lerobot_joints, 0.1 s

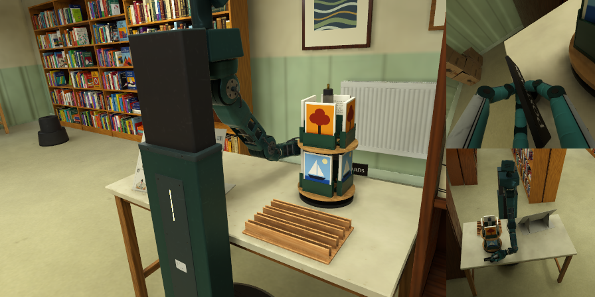R joints 2 34 45 -100 -70 -102, 588 -246 768, 1 -86 -50, -51 43 -75, 6, tips 0 -11 151, 14 8 153, -6 4 152. Torso joints 545. Base. Camera -716 -670 1333, 72 61 -32, 62 -78 -8
{"j1.pos": 1.9, "j2.pos": 34.2, "j3.pos": 44.6, "j4.pos": -100.0, "j5.pos": -70.3, "j6.pos": -102.1, "grip.pos": 4, "thumb_x.pos": 0.0, "thumb_y.pos": -10.9, "thumb_z.pos": 150.9, "index_x.pos": 14.1, "index_y.pos": 8.2, "index_z.pos": 152.9, "middle_x.pos": -6.3, "middle_y.pos": 3.6, "middle_z.pos": 152.4, "t1.pos": 544.6, "forward.pos": 0.0, "left.pos": 0.0, "turn_left.pos": 0.0}

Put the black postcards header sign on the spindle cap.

{"j1.pos": 1.9, "j2.pos": 34.1, "j3.pos": 44.7, "j4.pos": -100.0, "j5.pos": -70.3, "j6.pos": -102.1, "grip.pos": 0, "thumb_x.pos": 0.0, "thumb_y.pos": 1.6, "thumb_z.pos": 144.3, "index_x.pos": -6.0, "index_y.pos": -3.4, "index_z.pos": 140.3, "middle_x.pos": 10.8, "middle_y.pos": -6.8, "middle_z.pos": 139.5, "t1.pos": 544.7, "forward.pos": 0.2, "left.pos": 0.0, "turn_left.pos": 0.0}
